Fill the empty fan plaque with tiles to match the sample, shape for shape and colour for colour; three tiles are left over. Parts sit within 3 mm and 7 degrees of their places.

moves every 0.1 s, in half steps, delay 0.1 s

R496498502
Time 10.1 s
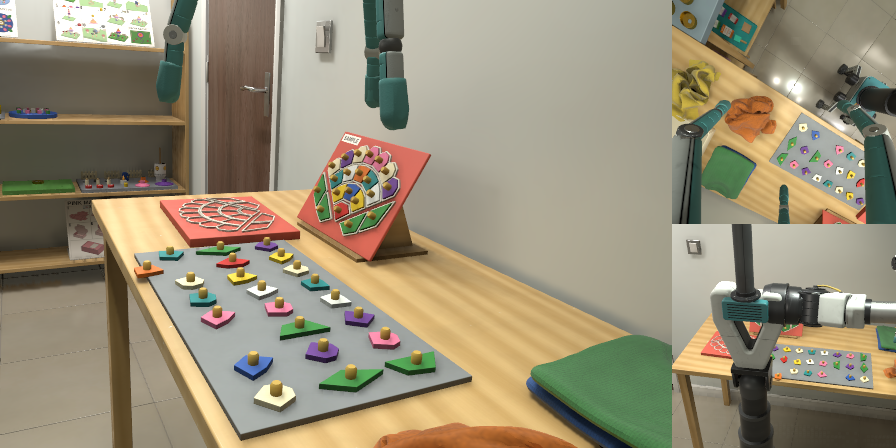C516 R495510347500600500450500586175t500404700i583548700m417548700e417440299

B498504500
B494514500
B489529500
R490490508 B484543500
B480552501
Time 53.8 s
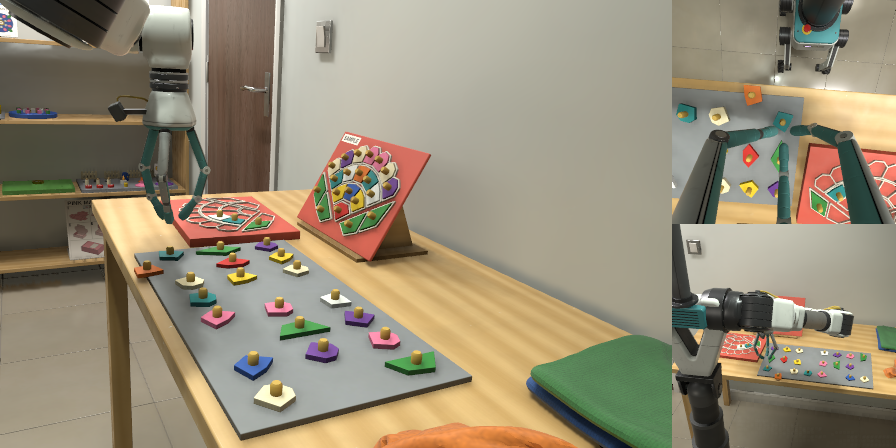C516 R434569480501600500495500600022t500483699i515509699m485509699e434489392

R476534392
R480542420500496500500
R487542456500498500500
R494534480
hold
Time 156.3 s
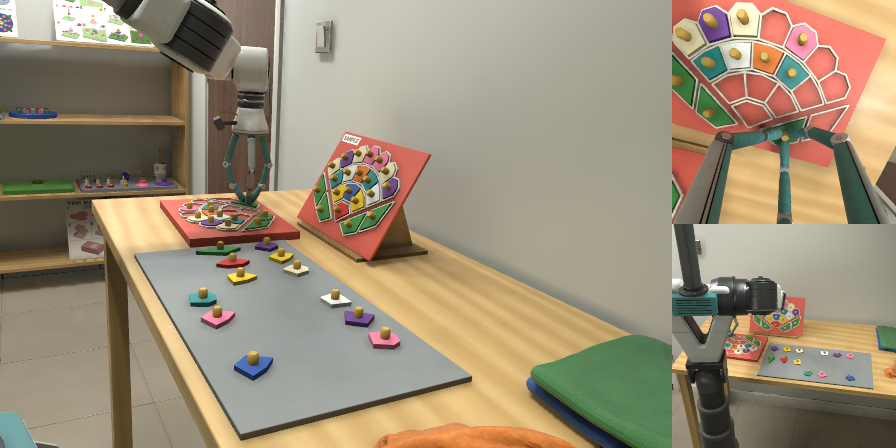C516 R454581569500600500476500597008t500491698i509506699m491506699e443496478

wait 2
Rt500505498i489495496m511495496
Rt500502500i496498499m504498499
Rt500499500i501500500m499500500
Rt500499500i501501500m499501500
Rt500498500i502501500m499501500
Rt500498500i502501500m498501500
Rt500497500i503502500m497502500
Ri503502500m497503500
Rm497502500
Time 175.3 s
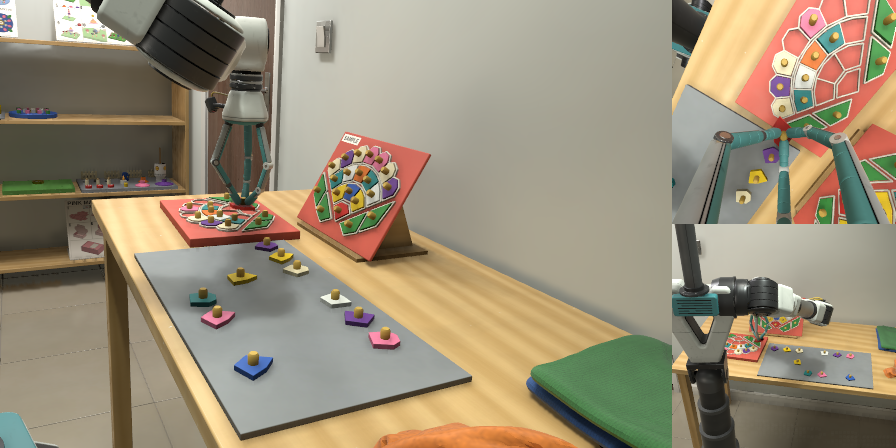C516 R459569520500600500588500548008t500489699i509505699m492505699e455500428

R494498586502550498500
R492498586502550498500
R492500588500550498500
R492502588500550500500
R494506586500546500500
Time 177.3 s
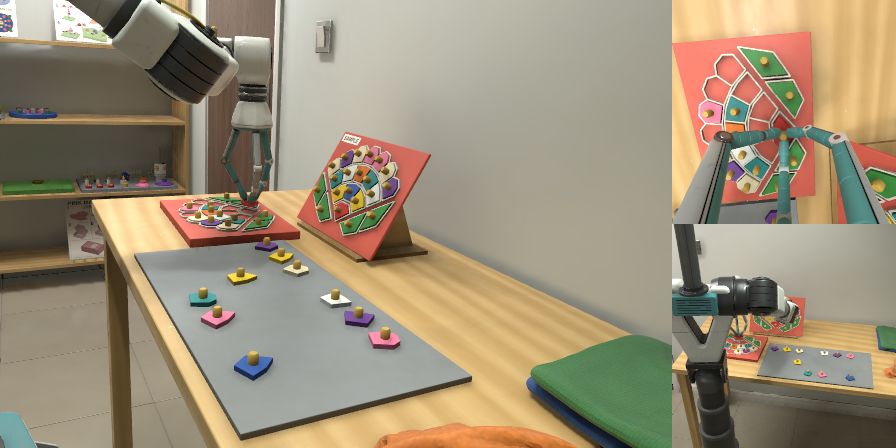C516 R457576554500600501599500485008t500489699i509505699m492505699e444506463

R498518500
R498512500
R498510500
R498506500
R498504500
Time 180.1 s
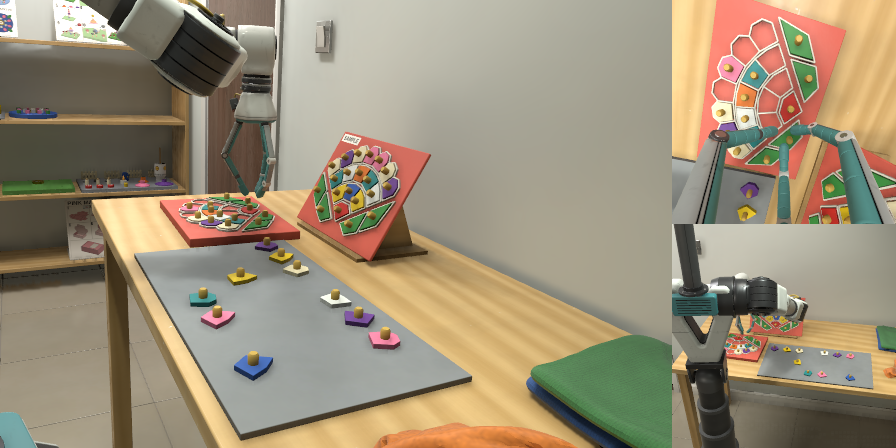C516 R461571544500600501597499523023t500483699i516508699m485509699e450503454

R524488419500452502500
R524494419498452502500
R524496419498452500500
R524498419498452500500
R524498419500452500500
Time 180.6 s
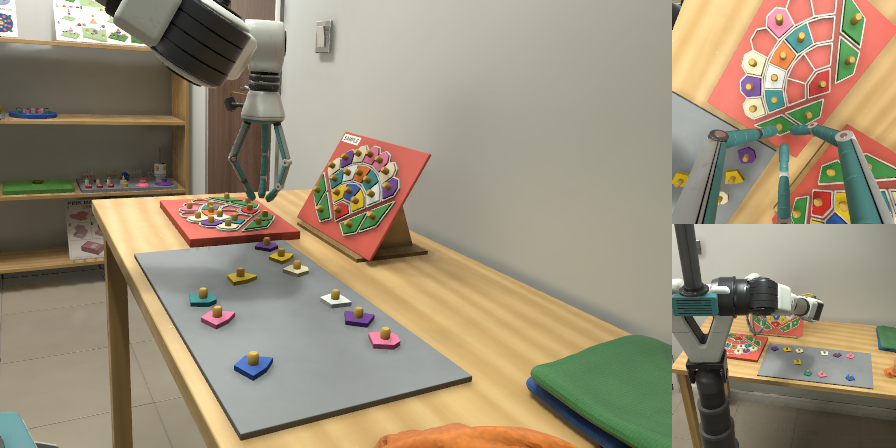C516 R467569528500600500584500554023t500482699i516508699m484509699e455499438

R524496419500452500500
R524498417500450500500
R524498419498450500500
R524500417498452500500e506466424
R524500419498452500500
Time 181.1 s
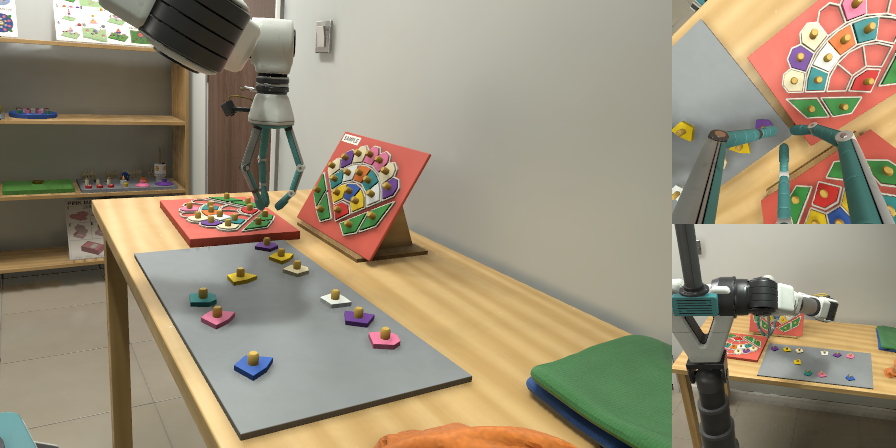C516 R472569512500600500561500580023t500482699i516508699m484509699e457494422

R524502419500452500500
R524506419500452500500
R524512421500454500500
R524520423500456500500
R521530436500462500500
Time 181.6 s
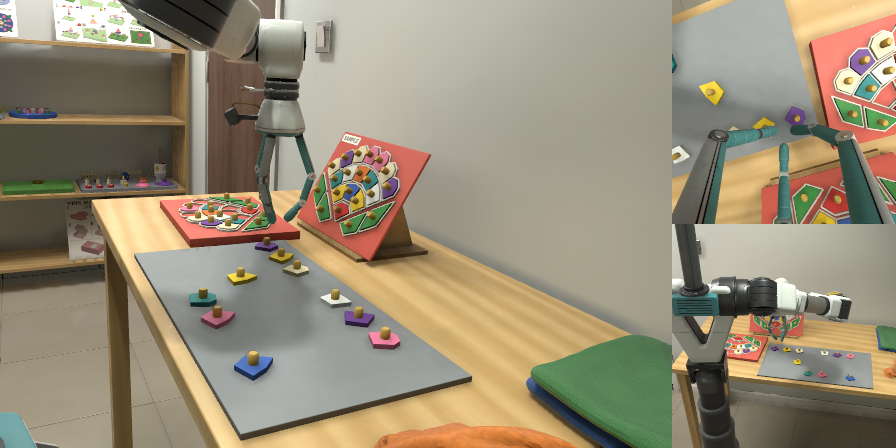C516 R478571495500600501531499595023t500482699i516508699m484509699e458488407

R513538454500472500500
R505536474498482500500
R502528488
R498516496
hold
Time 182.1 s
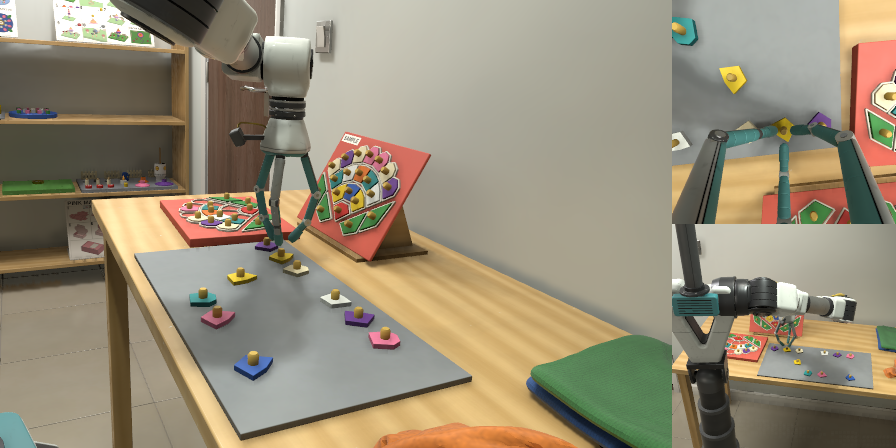C516 R480578488500600500515500599023t500482699i516508699m484509699e456487401

hold
hold
R498504502
R498510502
R498518502
R498522502
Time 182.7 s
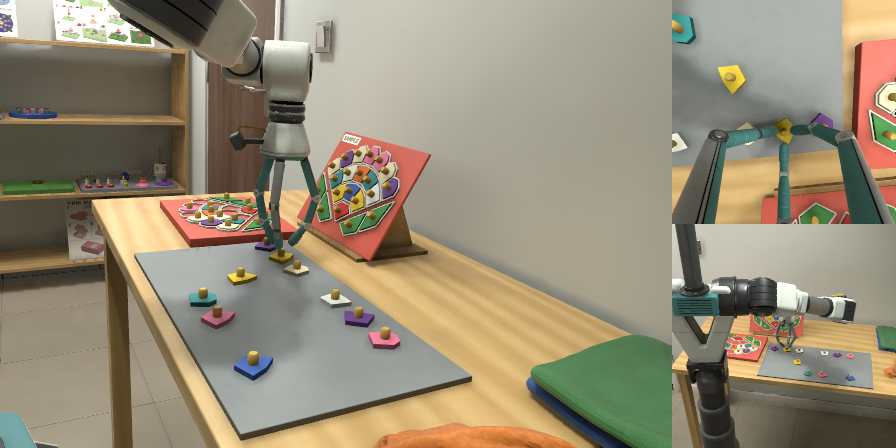C516 R480579488500600500515500599023t500482699i516508699m484509699e456488401

R498520500
R498514500502500498500
R498508500
hold
hold
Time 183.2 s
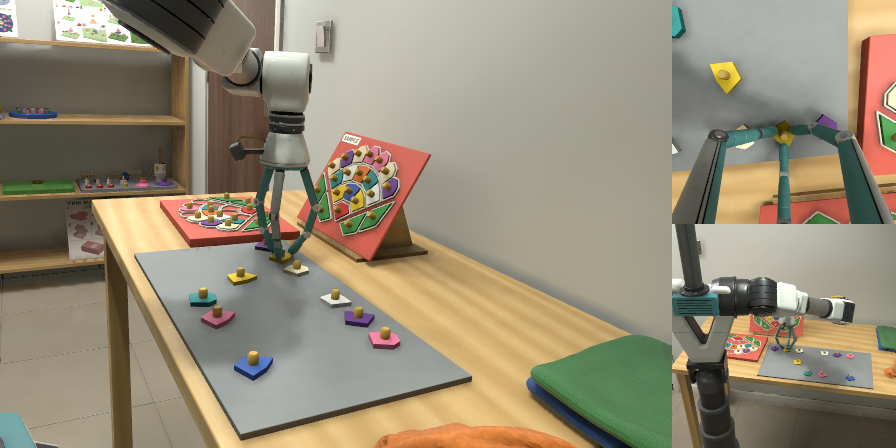C516 R480583488500600500515500599023t500482699i516508699m484509699e455489402

Rt500501500i498499500m502499500
Rt500504500i496498500m504498500
hold
Rt500503500i496498500m504498500
Rt500504500i496498500m504498500
Ri496498500m504498500
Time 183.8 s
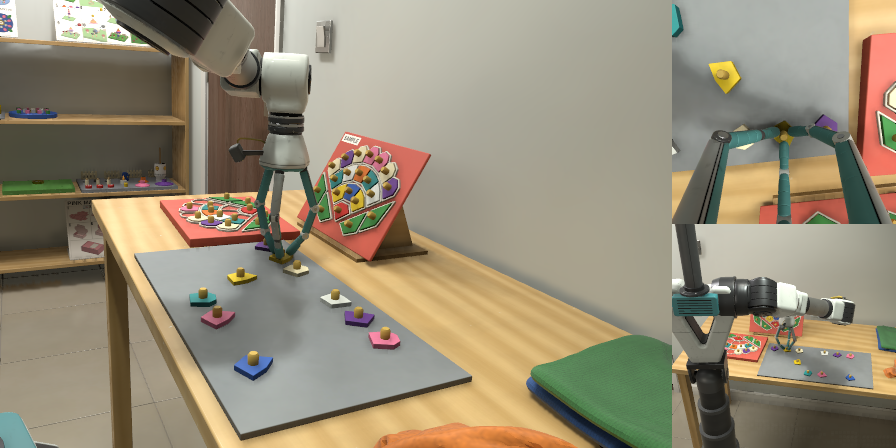C516 R481583488500600501515499599015t500486699i512506699m488507699e455489402

R498496500t500504500i496498500m504498500
R498490500t500501500i499500500m501499500
R498482500t500504498i494497497m506496497
R498468500t500508497i489493495m511493495
R496460500t500511496i486492494m514492494
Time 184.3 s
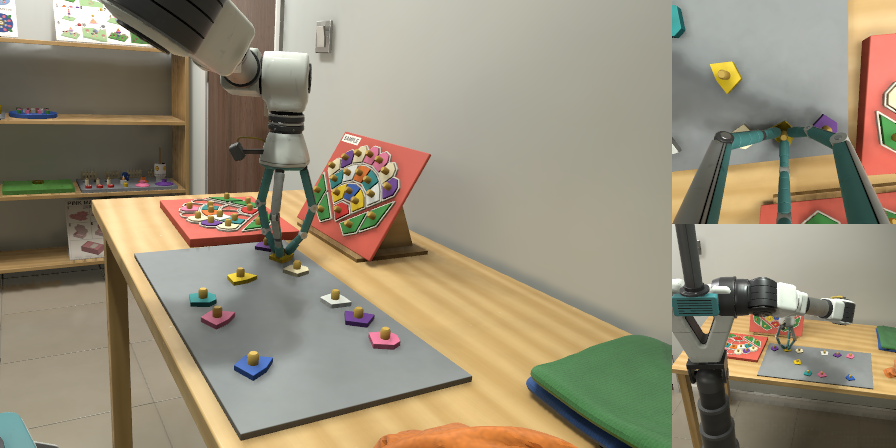C516 R481583488500600501515499599010t500488699i510506700m491506700e455489401

R496462502i487492495m513492495
R496472502
R498482500
R498490500
hold
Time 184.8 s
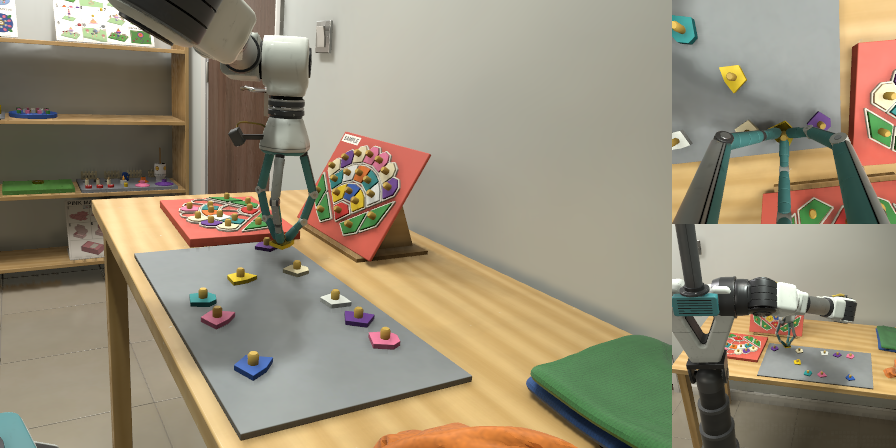C516 R480577488501600501515499599008t500489699i509505699m492505699e456487401

hold
hold
R498492500498508502500
R496484502498516502500
R492474510498528502500
R486468520500538500500
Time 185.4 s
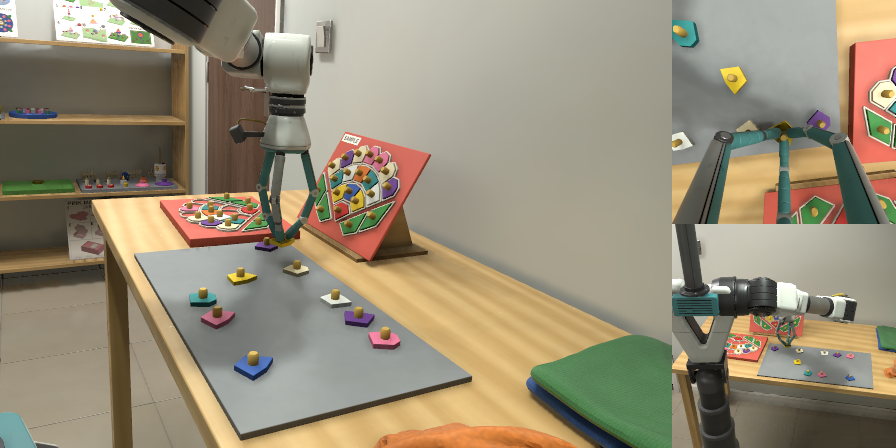C516 R481576488500600500518500598008t500489699i509505699m492505699e456487401

R481468536500546500500e506502522
R475472549500550500500e509506534
R471478559500550500500
R469484563500550500500
R467488563500550500500
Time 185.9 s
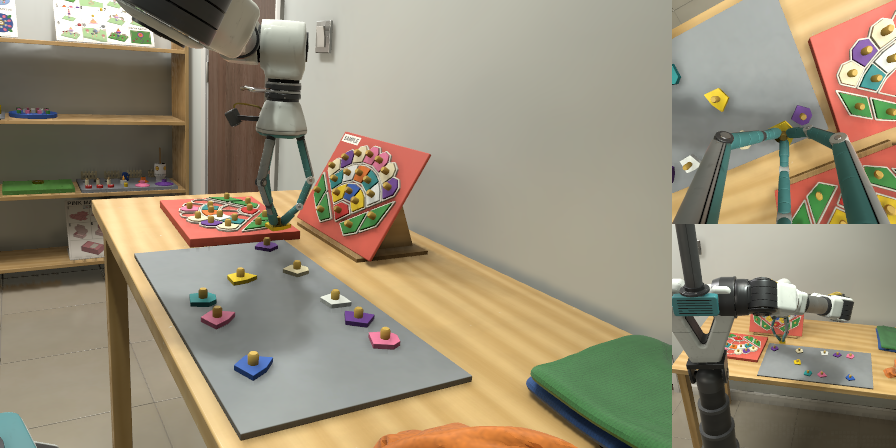C516 R477570495499600500547500588008t500489699i509505699m492505699e457487406

R467492563500550500500
R467494563500550500500
R467496565500550500500
R467496565500550498500i489492495
R467496565500550498500
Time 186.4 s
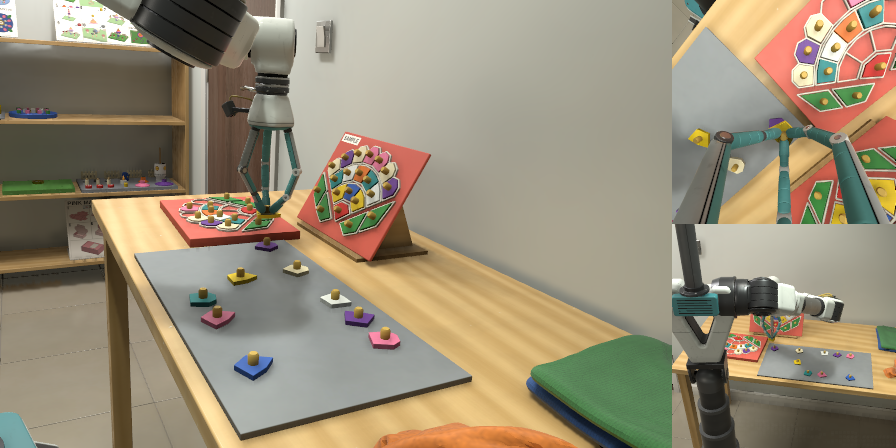C516 R471569507499600500575501567008t500489699i509505699m492505699e457493417

R467496563500550498500
R467498563500550500500
R467498563500550500500
R467498563500550500500
R467498565502550498500
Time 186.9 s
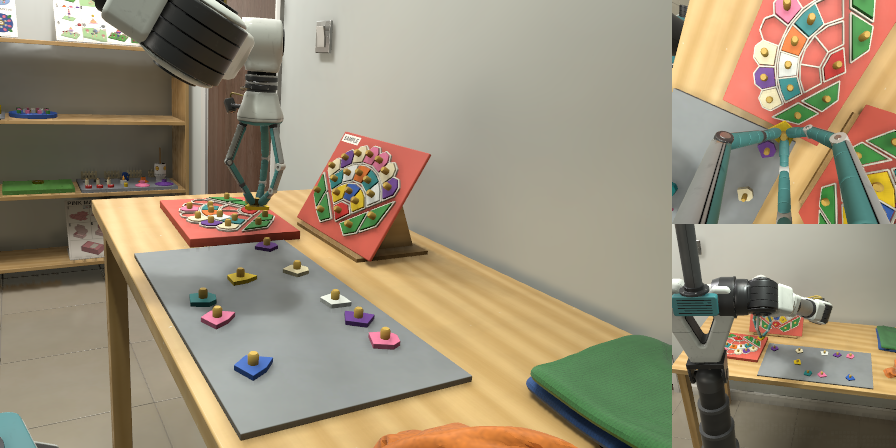C516 R465569520499600500593501537008t500489699i509505699m492505699e456499429

R467500563502550498500e485520558
R467502563502550500500e483518558
R467504563500550500500e481518560
R467508563500548500500m512491494e479520560
R467514561500544500500
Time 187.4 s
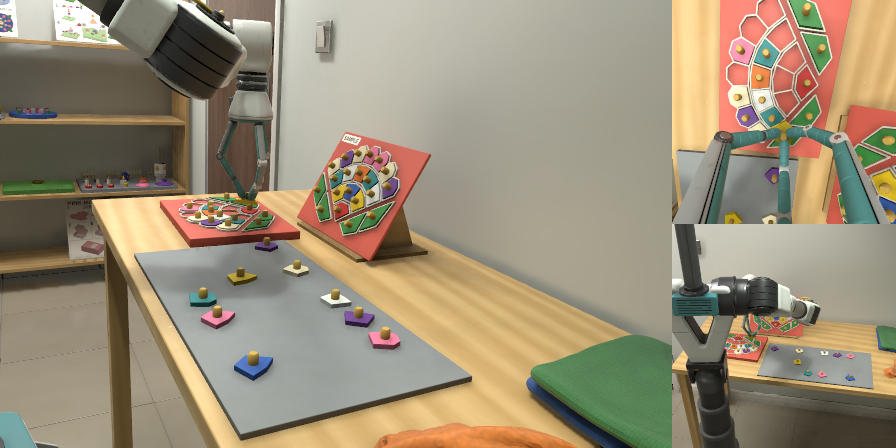C516 R459570533500600500600500502008t500489699i509505699m492505699e452503442

R475520549500534498500
R481524534500524498500
R488522518
R494516508
hold
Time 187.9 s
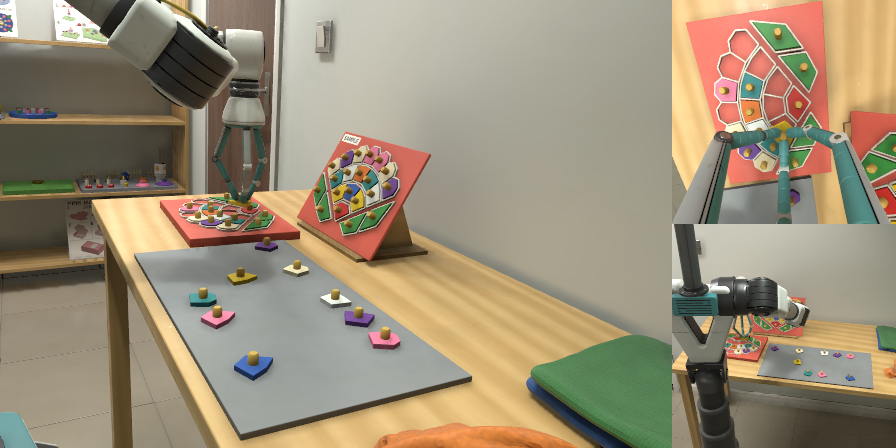C516 R455574542500600500598500479008t500489699i509505699m492505699e448507451

R498502500502500500500
R498500500
hold
hold
hold
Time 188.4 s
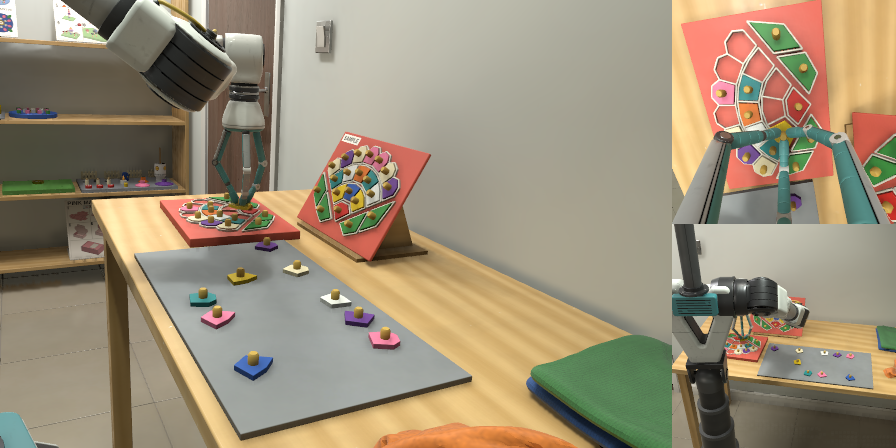C516 R455575543500600501598500479008t500489699i509505699m492505699e447508451

R496502500
R498508498
R498516498
R498520498500502500500
R498520500
R498518500
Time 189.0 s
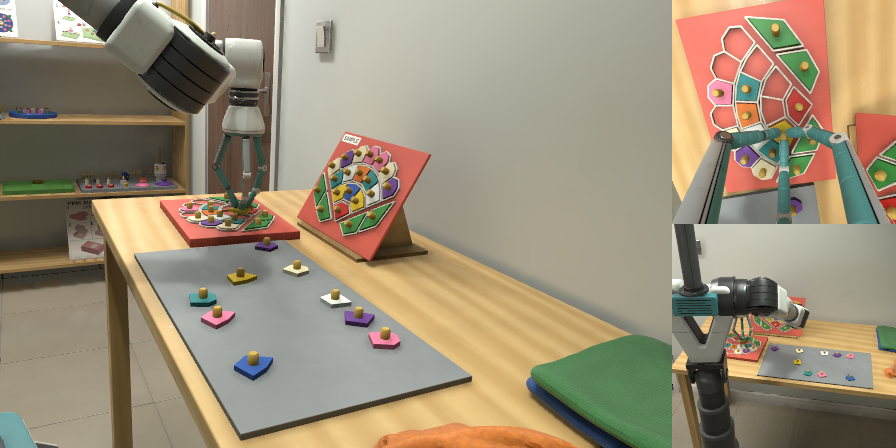C516 R455578542500600501598500478008t500489699i509505699m492505699e447508451

R498514500
R496510500
R496506500
hold
R498500500
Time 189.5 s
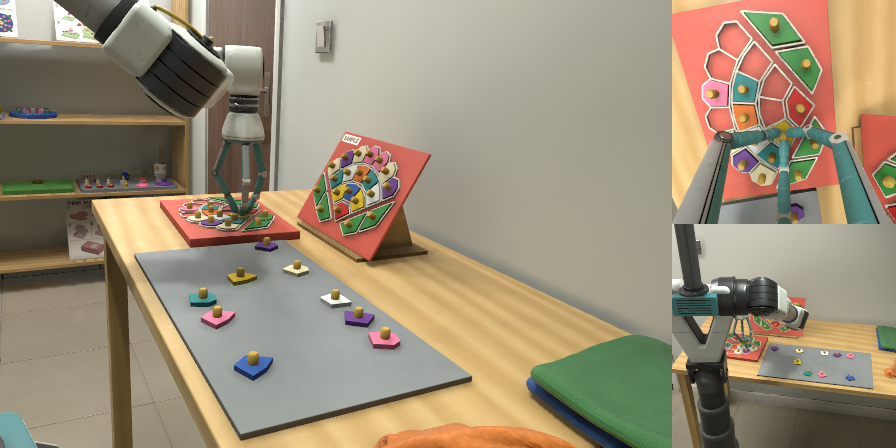C516 R454581542500600501597500478008t500489699i509505699m492505699e446509451

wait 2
Rt500505499i494496498m506496498
Rt500501500i500500501m500500501
Rt500499500i501501500m499501500
Rt500498500i501501500m499501500
Rt500498499i502501499m498501499
Rt500497500i503501500m497501500
Rt500497500i504502500m496502500
Rt500499500
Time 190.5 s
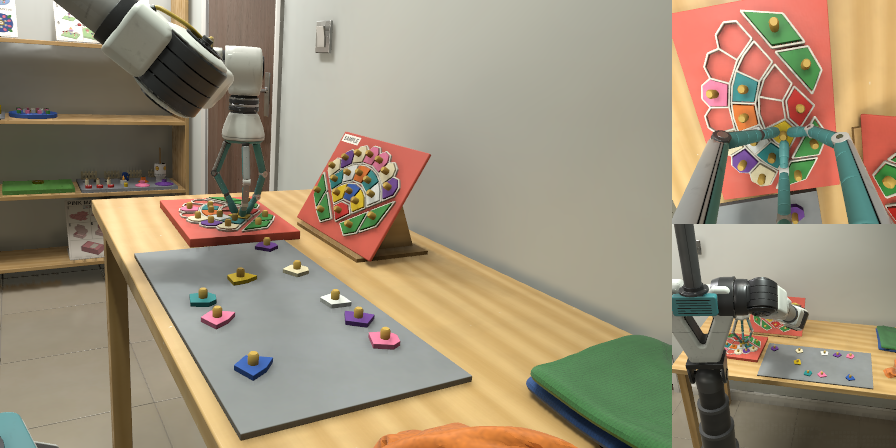C516 R455581542500600501597500478014t500485699i511506699m490506699e446510451

Rm497502500
hold
R498492500498496500500i501501500
R498480500498490500500
R498464492498478500500i501501500
R502446476498466498500t500499500
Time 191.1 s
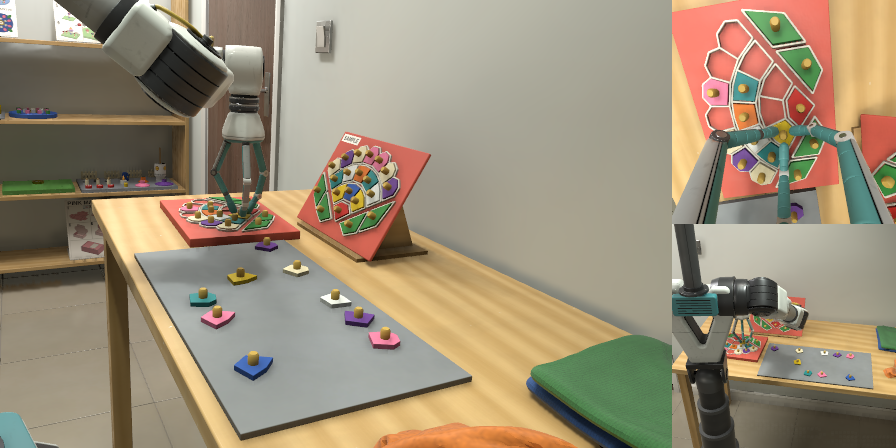C516 R455580542500600500598500479020t500484699i514508699m486508699e446509451

R507442448500456498500m499500501
R512448418500450500500t500499501e538464417
R516460394500448500500i500501501e538462393
R518474382498448500500
R518484378498448500500
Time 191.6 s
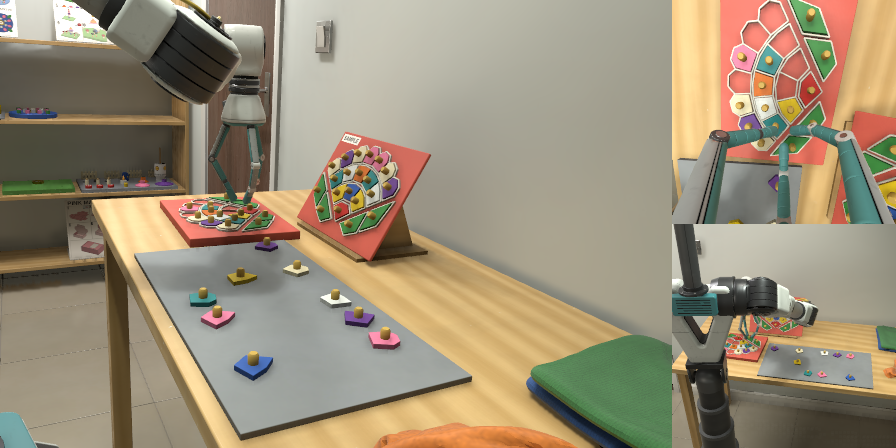C516 R457571531501600500600499508022t500483700i515508699m485508700e452503440

R517492376498448502500t500499500
R519496376498448502500
R519498374498448502500
R519498376500448500500
R517498376500448500500
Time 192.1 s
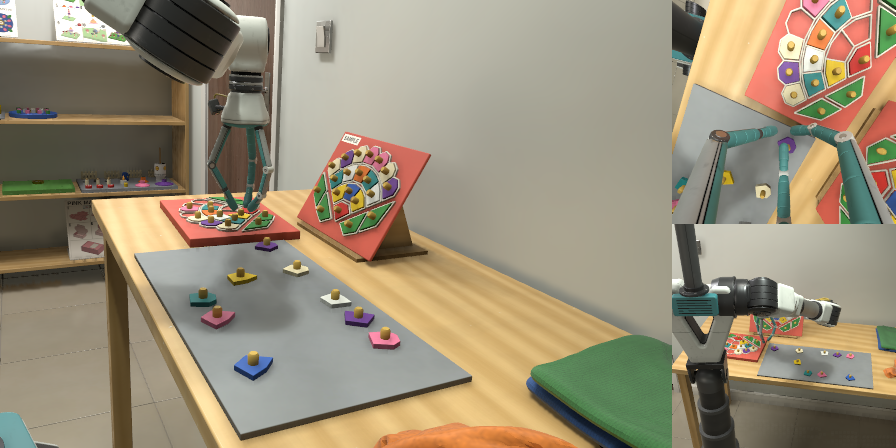C516 R461569506500600500590500544023t500482700i515509700m485508700e455496415

R517496376500448500500
R517496376498448500500
R519498376498448500500
R519498376498448500500
R519498376500448500500
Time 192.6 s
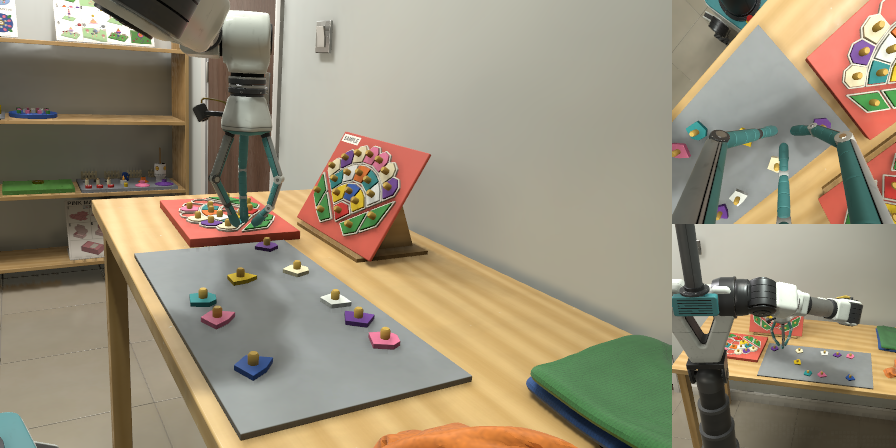C516 R466569481501600500568499573023t500482700i515509700m485508700e453484391

R519496374500448500500
R517496374500448500500
R519496374498448500500
R519496376498448500500
R519498376498448500500
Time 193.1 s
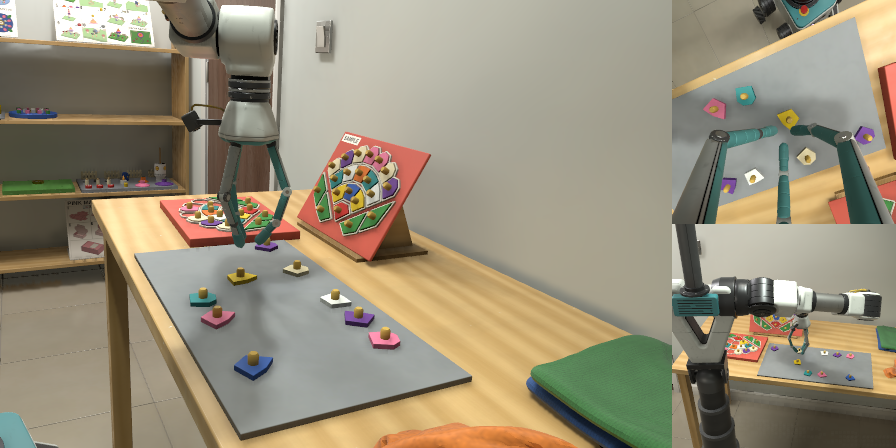C516 R470569455501600500538499593023t500482700i515509700m485508700e445468371

R519498376500448500500
R519498376500448500500
R519496376500448500500
R519496376500448500500
R517498374500448500500e457432469
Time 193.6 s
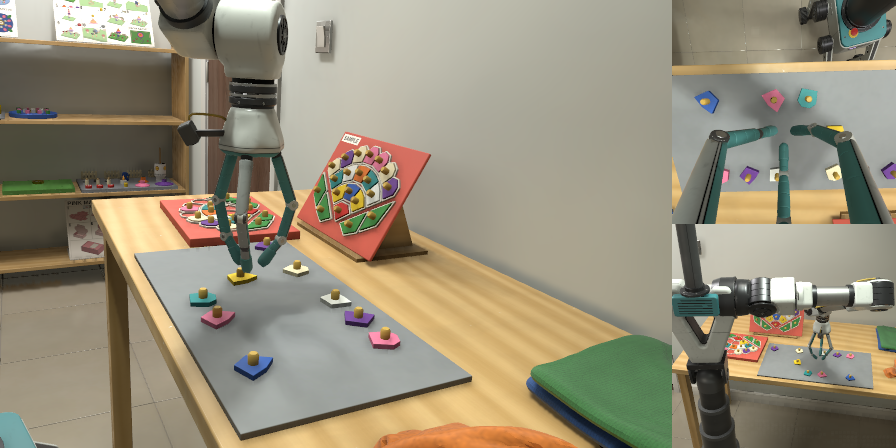C516 R475569430500600500502499600023t500482700i515509700m485508700e436450360

R519500374500448500500
R519506376500450500500
R520514378498452500500
R516526392498460500500
R512538416498470498500
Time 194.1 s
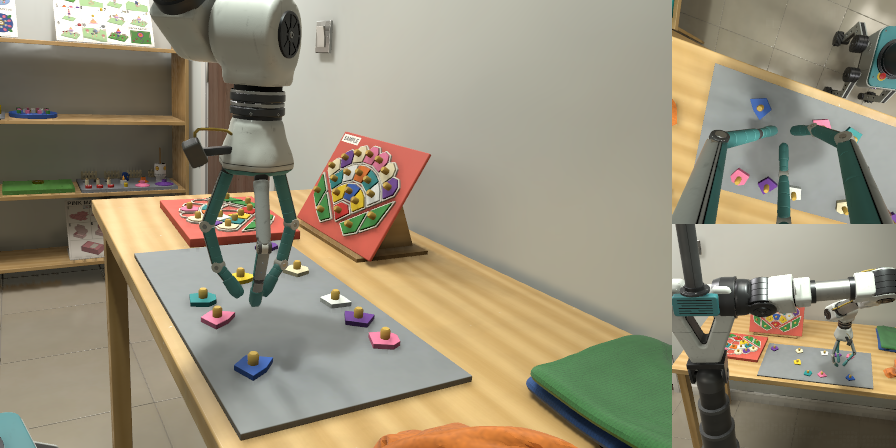C516 R479571405500600501467499594023t500482700i515509700m485508700e429438355

R507540446500482498500
R501536472
R498524490500496500500
hold
hold
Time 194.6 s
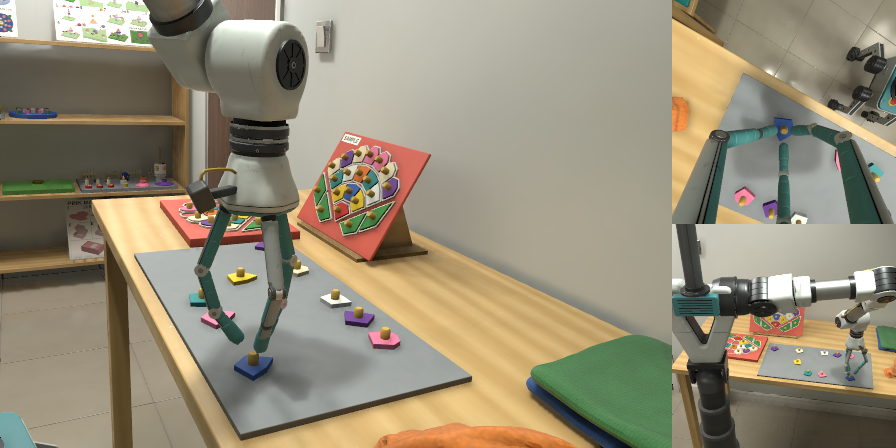C516 R481578393500600501454499589023t500482700i515509700m485508700e429438355

hold
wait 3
R498502502
R498508502498500500500
R498518502
R496522502
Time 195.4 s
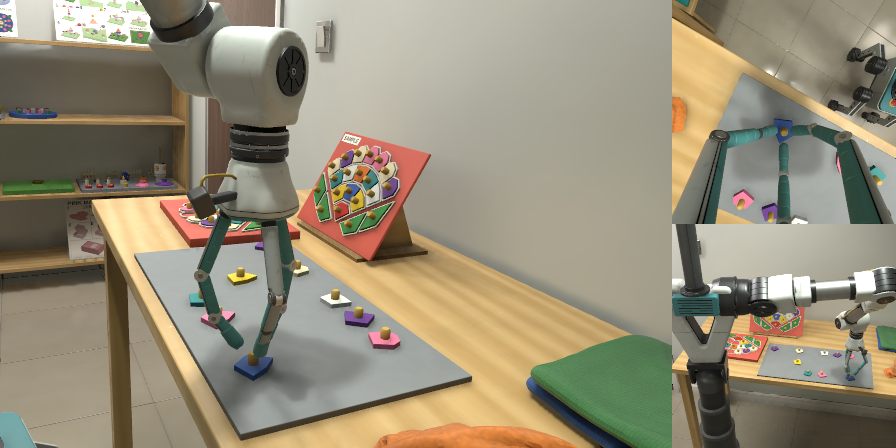C516 R481579393500600500454500589023t500482700i515509700m485508700e430439355

R496520500
R498514500
hold
R498502502
hold
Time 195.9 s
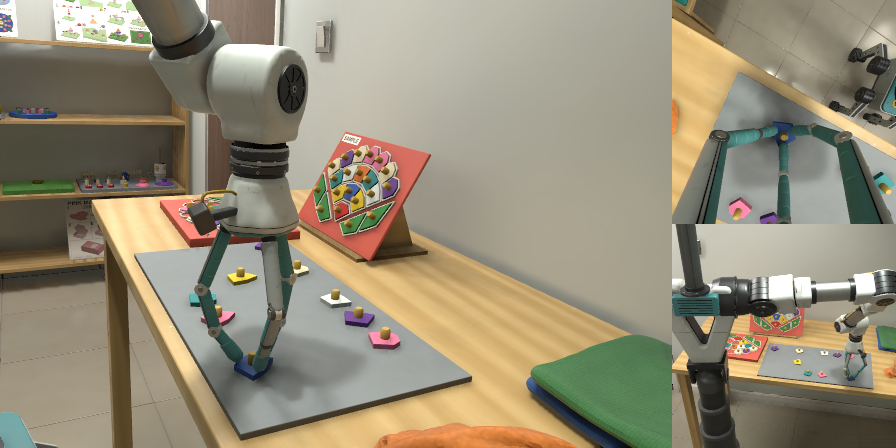C516 R481583393500600500454500589023t500482700i515509700m485508700e431442356

Rt500504500i497498500m503499500
Rt500506500i495497500m505498500
Rt500506500m505498500
Rt500506500i495497500m505497500
Rt500506500i495497500m504497500
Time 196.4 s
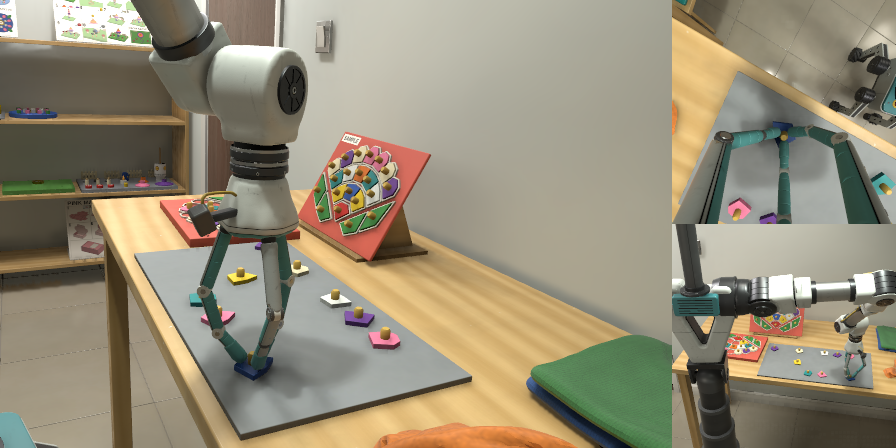C516 R481583393500600500454500589012t500488700i511506700m489506700e431442356

Rt500501500i495497500m501499500
Rt500505498i494496498m505497498
Rt500509496i490494495m511494495
R498498500t500513495i486492493m515491493
R498490500
R496482500i486491494
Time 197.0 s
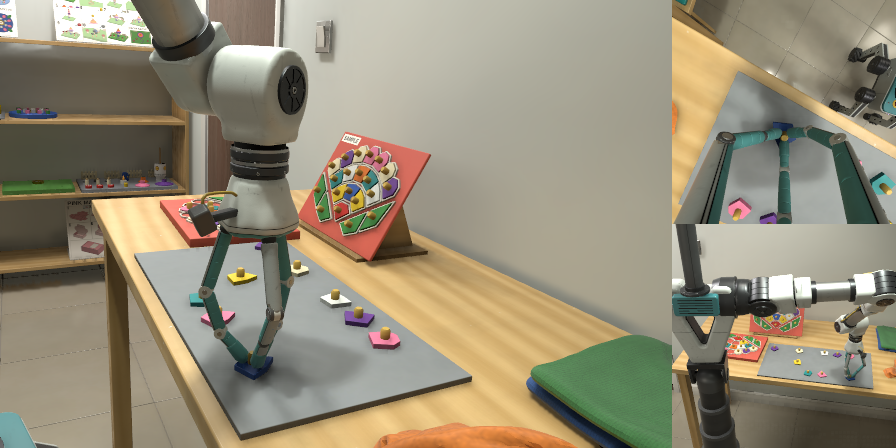C516 R481583393500600500454500589008t500490699i509506700m491506699e431442356

R496468502t500511496
R496460502
R498462502
R498472500
R498484500
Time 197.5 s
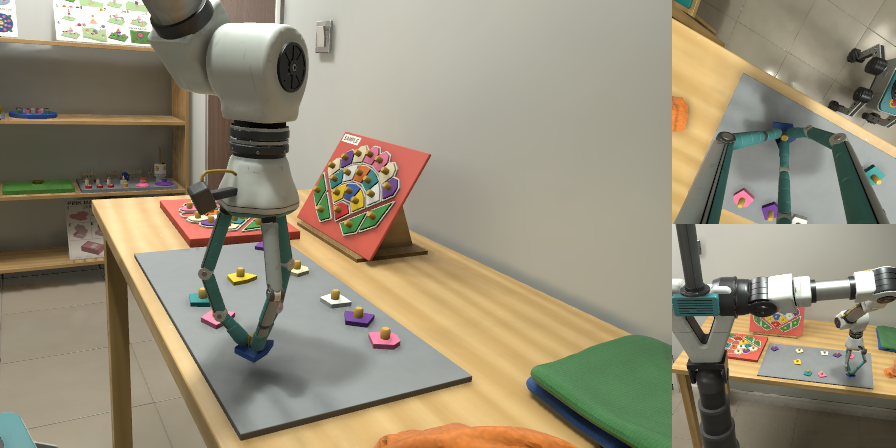C516 R481577393500600500454500589008t500490699i509506700m491506699e429438355

hold
hold
hold
R496486502500506500500
R494474508500514500500
R491464528500528498500
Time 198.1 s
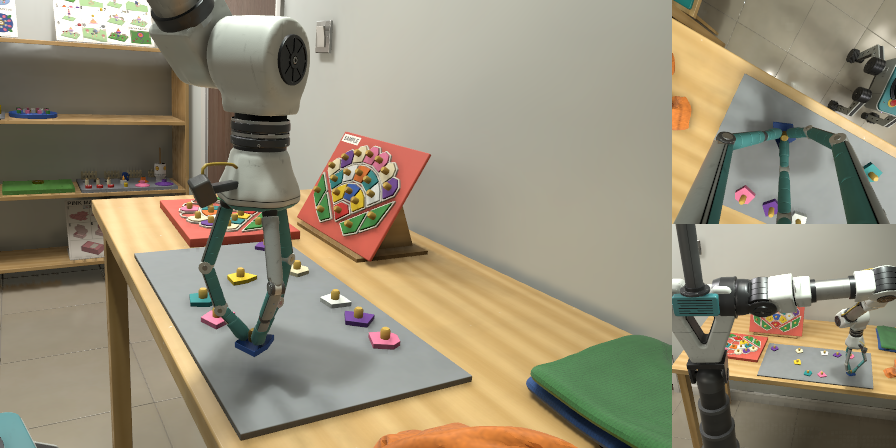C516 R481576393500600500455500589008t500490699i509506700m491506699e429437355

R485460552500538498500
R480466580500546500500
R476474603500548500500
R474484615500550500500
R472490621500550500500
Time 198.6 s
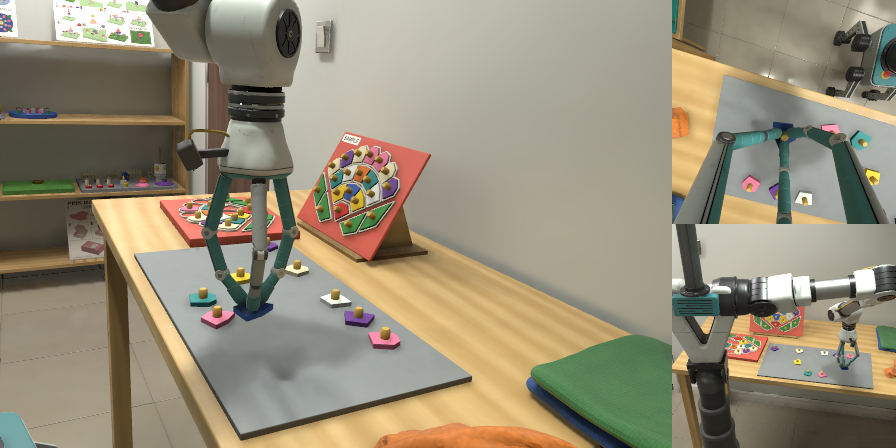C516 R479570402500600500475500597008t500490699i509506700m491505699e429437355

R472494621502550500500
R470496621502550500500
R472496621502550500500
R472498621500550500500
R472498623500550500500
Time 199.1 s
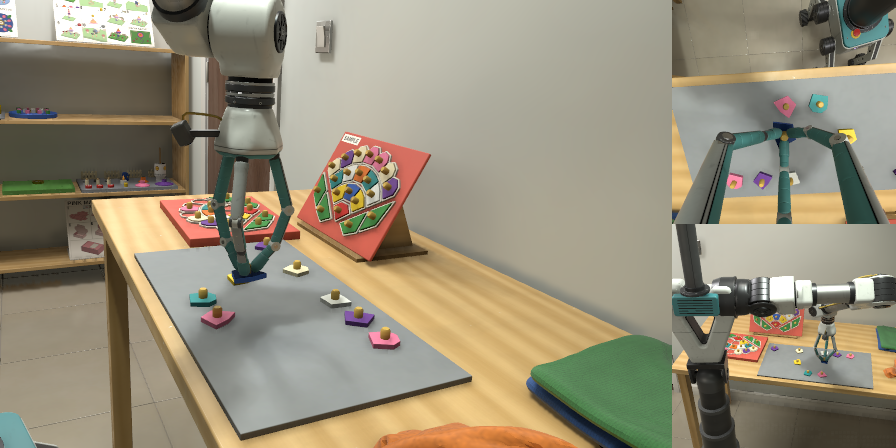C516 R474569428500600500513500599008t500490699i509506700m491505699e435448359

R470498621500550500500
R470498621500550500500
R470496621500550500500e543578565
R472496621500550500500
R472496621500550498500
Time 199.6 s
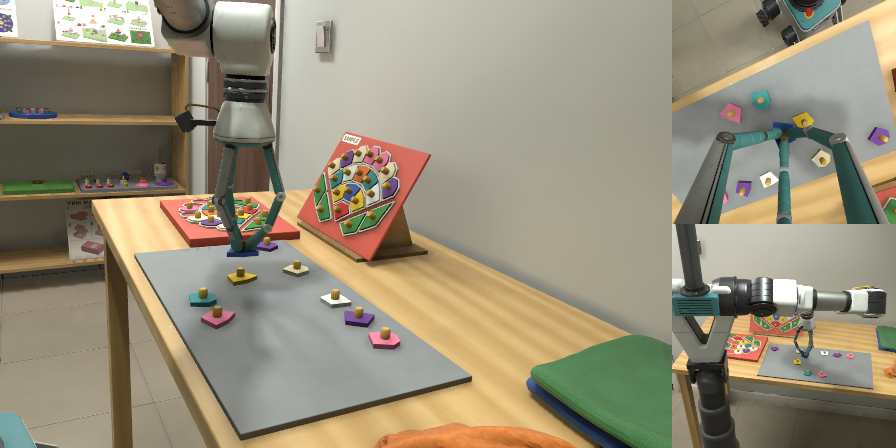C516 R468569452500600500546500589008t500490699i509506700m491505699e444466370

R472498621500550498500
R470498619500550498500
R470498619502550500500
R470496621502550500500
R472496621500550500500
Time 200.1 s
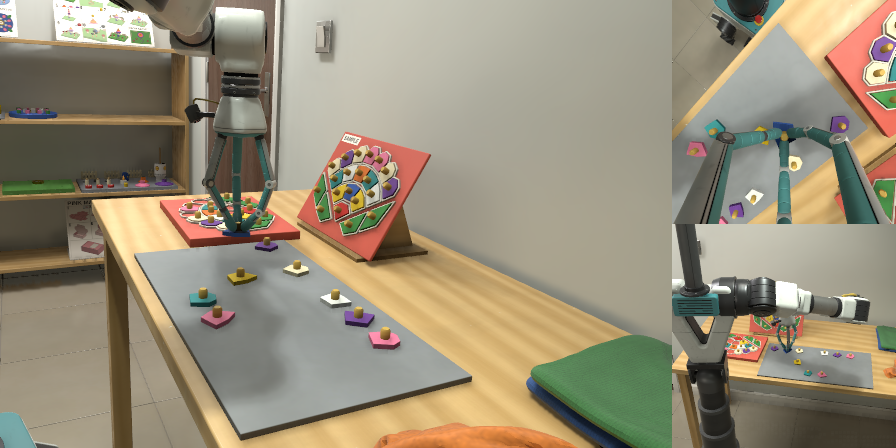C516 R463569477500600499574500567008t500490699i509506700m491505699e452482387

R472498621500550500500
R472498621500550498500i486490493m514492494
R470498621500550498500
R470498619500550498500
R470496621502550498500e498538614
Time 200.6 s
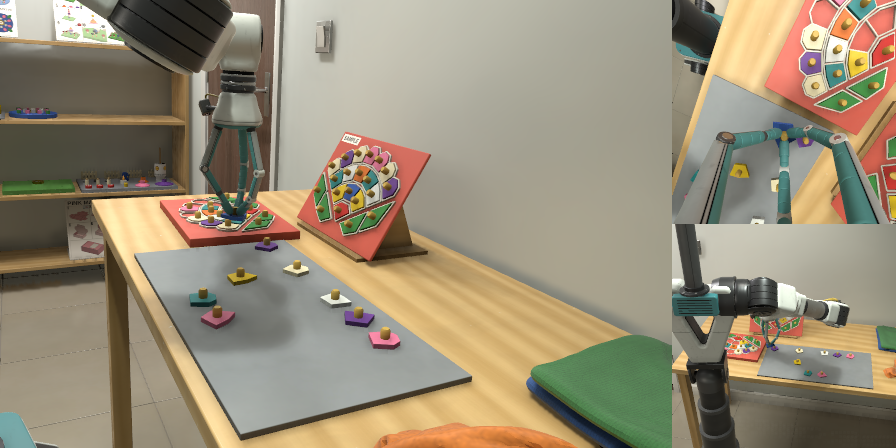C516 R458569501500600499593500537008t500490699i509506699m491506699e455495410

R470496621502550500500
R470496619502548500500
R470498619502548500500
R472500619500548498500
R472504619500548498500
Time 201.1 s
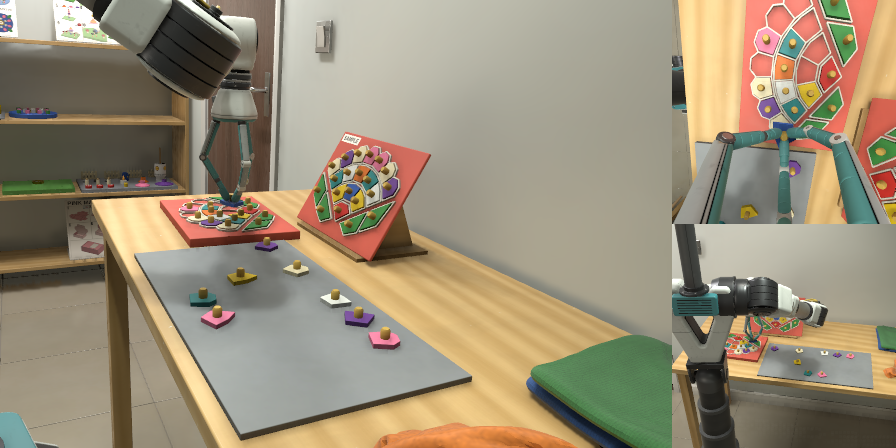C516 R452569525499600500600501504008t500490699i509506699m491506699e453503434

R472510617500544498500
R476518601502534498500
R480526578502522498500
R487526546502512498500e485504540
R492522522
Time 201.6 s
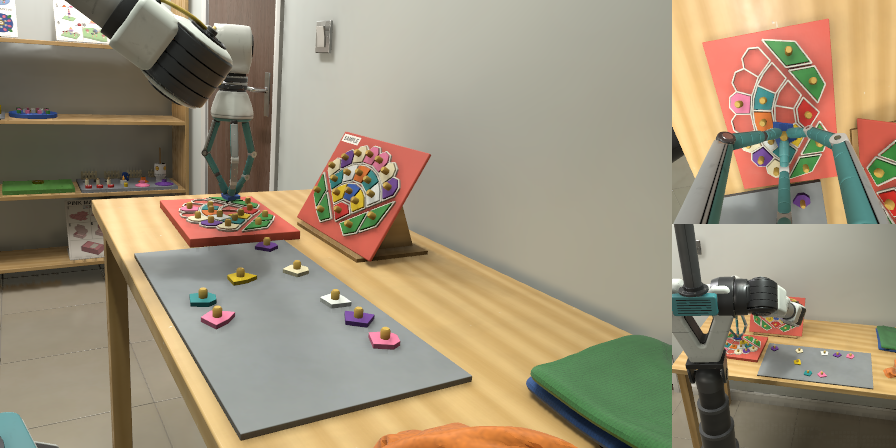C516 R448572547500600499597500476008t500490699i509506699m491506699e446507456

R496514508
hold
hold
hold
R498498498500500500500
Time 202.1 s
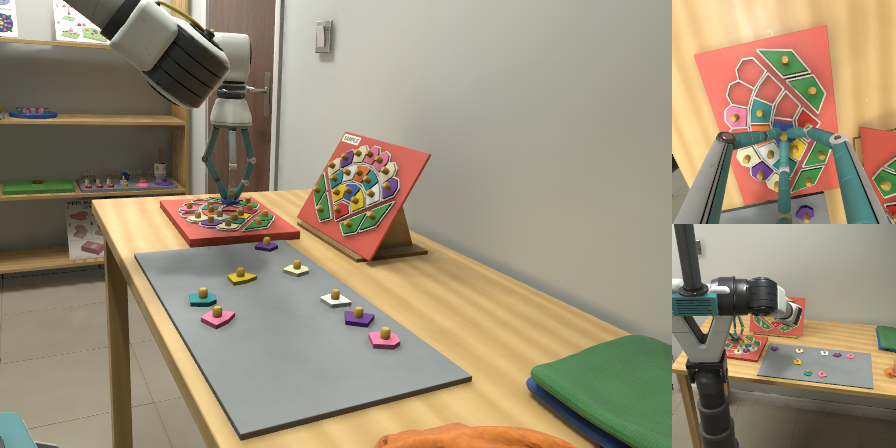C516 R447575550500600500596500474008t500490699i509506699m491506699e445507459

hold
R498500498
R498504498
R498512498500502500500
R498518498
R498520498
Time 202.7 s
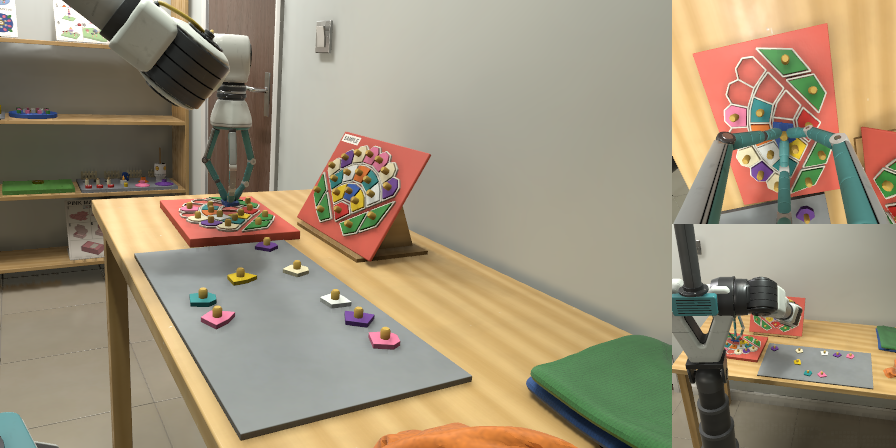C516 R447576550500600500596500473008t500490699i509506699m491506699e445508458

R498520500
R498516500
R496512500
R496508500
hold
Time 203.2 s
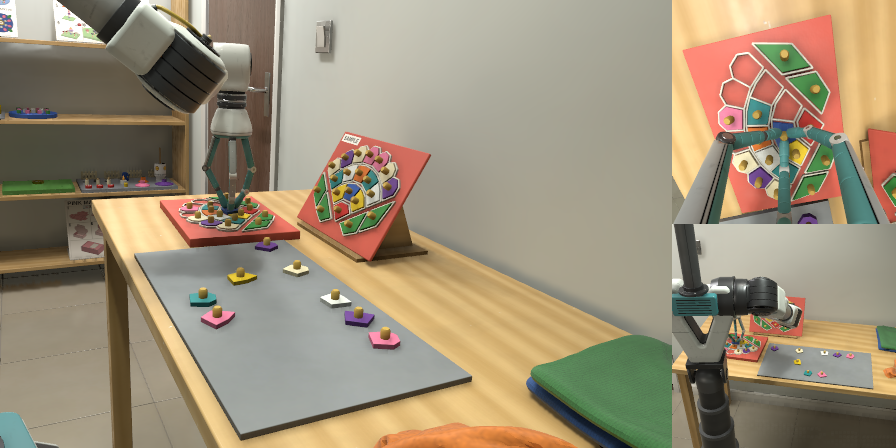C516 R447580550500600500596500473008t500490699i509506699m491506699e444509458

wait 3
R498498500t500505498i493495497m507495497
Rt500499500i500500501m500500501
Ri501501500m499501500
Rt500499500i501501500m499501500
Rt500499499i502501499m498501499
Rt500497500i502501500m498501500
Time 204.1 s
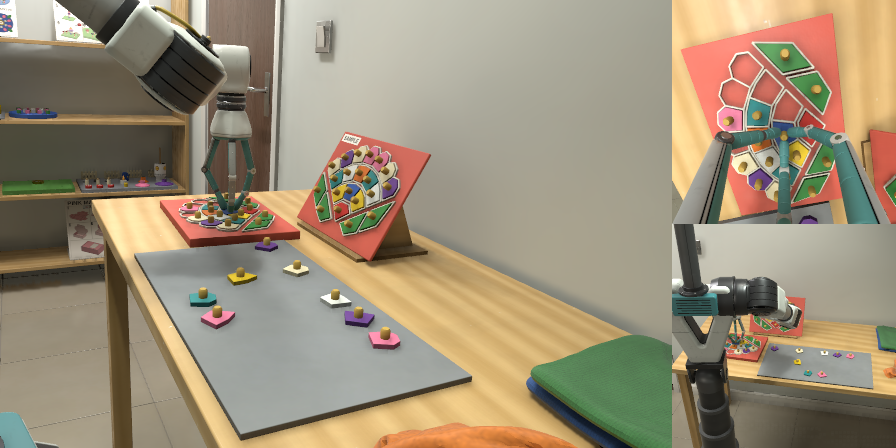C516 R447581550500600500596500473012t500488700i510507700m490507700e444509458

Rt500494500i505503500m495503500
Rt500495500i504502500m496502500
Ri504502500
Ri501500500
R498490500
R498478500
